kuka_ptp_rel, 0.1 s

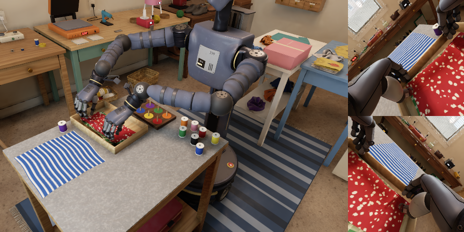R joints 75 46 -79 88 55 -49 36, 680 -216 834, 15 4 -99, 96 24 16, 21, tips 15 29 124, 21 64 126, 4 65 125, -13 65 122, -28 67 110. L joints 80 12 -87 77 40 -63 63, 674 -33 835, 15 -3 -99, -97 19 -16, 21, tips 15 -29 124, 21 -65 125, 4 -64 125, -12 -65 121, -27 -67 109. Torso joints 572. Base. Camera 1101 669 1525, -61 -53 -59, -69 72 7

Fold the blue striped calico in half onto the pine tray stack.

R: PTP_REL {A1 0.60, A2 0.09, A3 0.33, A4 0.26, A5 0.59, A6 -0.79, A7 -0.30}
L: PTP_REL {A1 0.55, A2 0.01, A3 0.45, A4 0.14, A5 0.59, A6 -0.57, A7 -0.45}
